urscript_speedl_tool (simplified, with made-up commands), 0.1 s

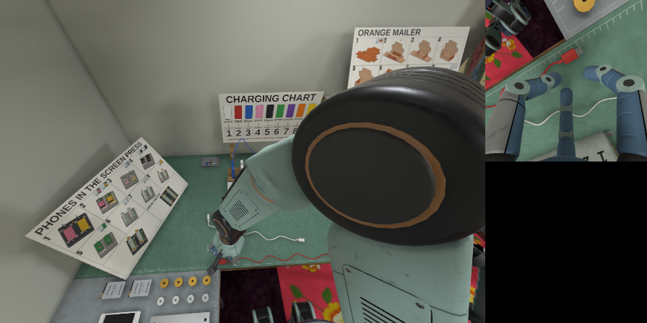R -53 640 199, -11 99 0, -55 -6 83, 27, tips 0 -15 147, 29 17 147, -13 8 147. Base. Camera 695, 0 71 71, 100 0 0

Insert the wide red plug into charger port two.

speedl(in_tool([0.007, -0.007, 0.014, 0.00, 0.00, 0.00]), a=5)
rq_move(207)
set_thumb([0.000, 0.000, 0.000])
set_index([0.000, 0.000, 0.000])
set_middle([0.000, 0.000, 0.000])
set_base([0.000, 0.000, 0.00])
